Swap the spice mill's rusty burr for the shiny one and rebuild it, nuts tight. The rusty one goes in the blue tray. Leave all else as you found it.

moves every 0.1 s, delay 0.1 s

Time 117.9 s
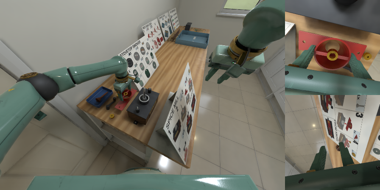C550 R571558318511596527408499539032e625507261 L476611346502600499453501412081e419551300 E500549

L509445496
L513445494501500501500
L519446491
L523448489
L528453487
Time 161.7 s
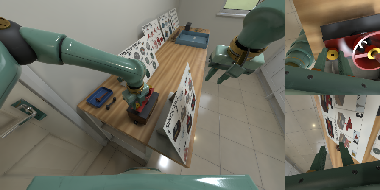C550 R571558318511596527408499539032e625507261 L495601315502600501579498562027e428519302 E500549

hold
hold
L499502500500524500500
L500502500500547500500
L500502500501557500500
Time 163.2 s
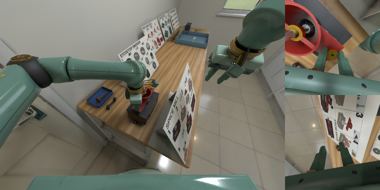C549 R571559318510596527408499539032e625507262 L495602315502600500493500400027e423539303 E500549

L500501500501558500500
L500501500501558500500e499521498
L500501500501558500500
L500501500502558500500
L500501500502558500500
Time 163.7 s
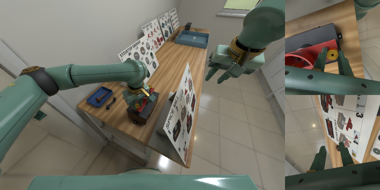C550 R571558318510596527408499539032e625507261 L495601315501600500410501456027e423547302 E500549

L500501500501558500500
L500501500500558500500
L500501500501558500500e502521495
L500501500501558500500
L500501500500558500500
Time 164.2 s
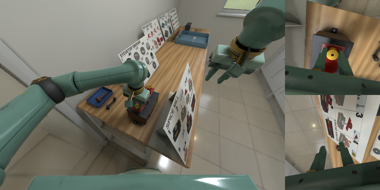C550 R571558318510596527408499539032e625507261 L495601315501600501417501556027e424556301 E500549

L500501500500558500500
L500501499501558500500
L500501499501553500510e505520493
L500501499500535500508
L500501500500514500500
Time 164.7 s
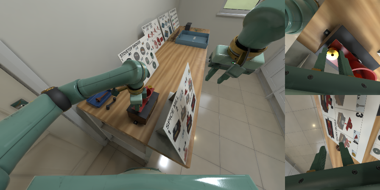C550 R571558318510596527408499539032e625507261 L495602315502600500502500600037e426564298 E500549

hold
L500500500501496500500
L500500499500478500500
L500499499500458500500
L500499500500448500500
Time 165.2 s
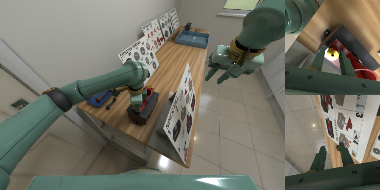C550 R571559318511596527408499539032e625507261 L495602315501600500487500599035e426565298 E500549

L500499500500446499500
L500499500499446499500e496487503
L500499499499446499500
L499500499499446500500
L499500500500447500500
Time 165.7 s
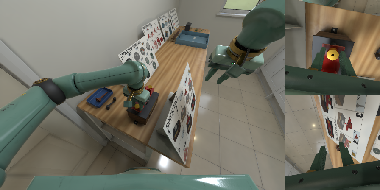C550 R571559318511596527408499539032e625507261 L495602315502600500410501544035e424557301 E500549

L500499500500446500500
L500499499499447499500e499487503
L500499499499447499500
L500499500500447500500
L500499500500446500500
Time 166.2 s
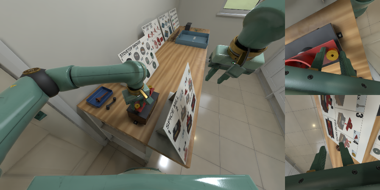C550 R571558318511596527408499539032e625507261 L495602315502600501414502449035e423548302 E500549

L500500499499447500500
L500500499499447499500
L500499500499447499500e501488501
L499499500499447500500
L500500499499447500500
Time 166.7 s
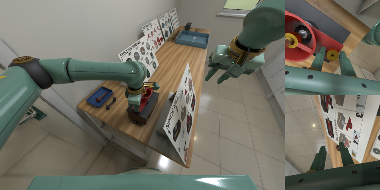C550 R571558318511596527408499539032e625507261 L495602315502600500494501400035e423540303 E500549

L500499500500446500500
L500499500500446500500
L500499499499447499500
L500499499499446499500
L499499500500447500500
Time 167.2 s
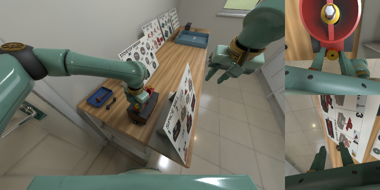C550 R571558318511596527408499539032e625507261 L495602315502600500579499439035e425531303 E500549

L499499500500450500500e502487499
L500500499500469499500
L500500499500488499500
L500500500500498500500
L500499500500500500465
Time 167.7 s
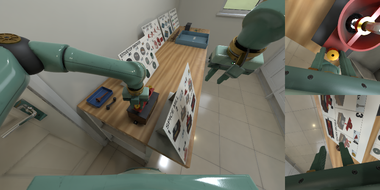C549 R571559318511596527408499539032e625507262 L495602315502600501600498493035e426527303 E500549

hold
hold
hold
L499499500500504500500
L500499500500523500500
L500499499500544500500
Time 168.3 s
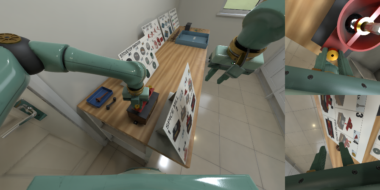C550 R571559318510596527408499539032e625507261 L495602315502600501600498491026e426527303 E500549

L500499499500555500500
L499499499501557501500
L499499499501558500500
L499499499501557500500
L499499499501557501500
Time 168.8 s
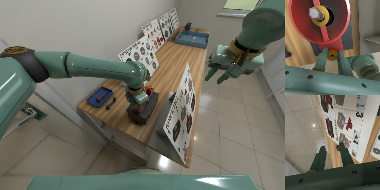C550 R571559318510596527408499539032e624507261 L495602315502600500552499414025e424535303 E500549

L499499500501557501500e498519499
L499499500501557500500
L499499500502557500500
L499499500502557500500
L499499500502557500500
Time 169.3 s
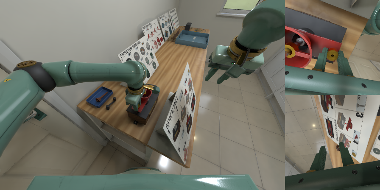C550 R571559318510596527408499539032e624507261 L495602315502600499452500412025e423544303 E500549

L499499500502558500500
L500499500502558500500
L500499500502558500500e501519497
L500499500501556499500
L500499500501556499500
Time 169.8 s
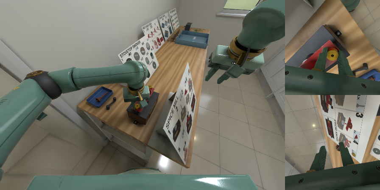C550 R571559318510596527408499539032e625507261 L495602315501600500400501498025e424552302 E500549

L500499500501557499500
L500499500501557499500
L500499500501557499500e503519495
L501499500501558499500
L501499500501554499510
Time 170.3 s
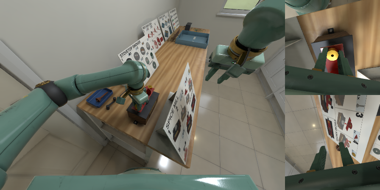C550 R571558318510596527408499539032e625507261 L495602315501600500448501585025e425560300 E500549

L501499500501534499500
L501500499500513500500
L500500499500502500500
hold
hold
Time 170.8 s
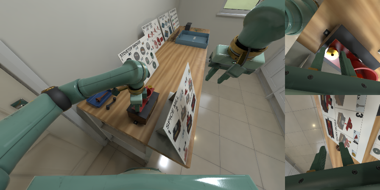C550 R571558318510596527408499539032e625507261 L495602315501600500497500600035e426564298 E500549

hold
L500500499500477500500e499496501
L500500499500453500500
L500499500500444500500
L500499500500442499500
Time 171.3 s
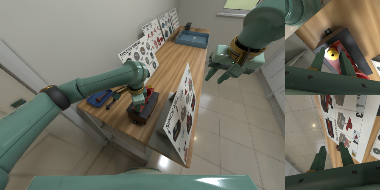C550 R571558318511596527408499539032e625507261 L495602315501600501465500594035e425562299 E500549

L500499500499442499500e496485503
L499499499499442499500
L499500499499443500500
L500500500499444500500
L500499500500443500500
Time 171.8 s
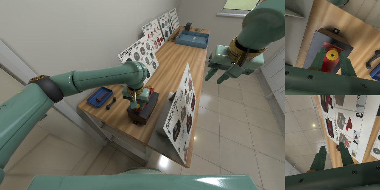C549 R571559318511596527408499539032e625507262 L495602315502600500401502517035e423553301 E500549

L500499500500443500500e499486503
L500499500499442500500
L500499500499442499500
L500499500500443499500
L499499499500443500500
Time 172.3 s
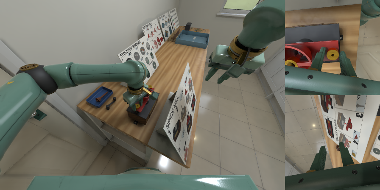C550 R571558318511596527408499539032e625507261 L495602315502600500436501423035e423544303 E500549

L500499499499443500500
L500499499499443499500
L500499500499442499500
L500499500499443500500e501487500
L500499499499444500500
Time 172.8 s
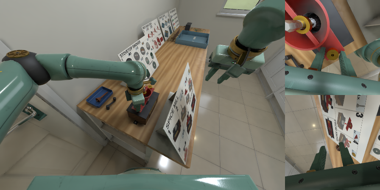C550 R571558318511596527408499539032e625507261 L495602315502600501536500407035e424535303 E500549

L500500499499443500500
L500500500500443499500
L499499500500443499500
L499499499499443500500
L500499499499443500500
